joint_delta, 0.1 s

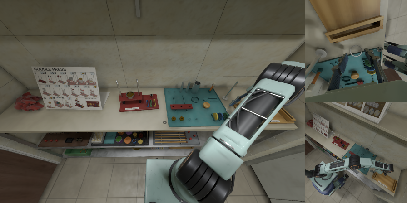R joints 46 57 -12 57 20 83 29, 433 -427 58, -1 31 -95, -100 -3 0, 64. Torso joints 283. Base. Camera -2 136 616, 65 1 -76, 2 -100 0

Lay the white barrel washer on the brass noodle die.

R493495499527499472498500 B500500500
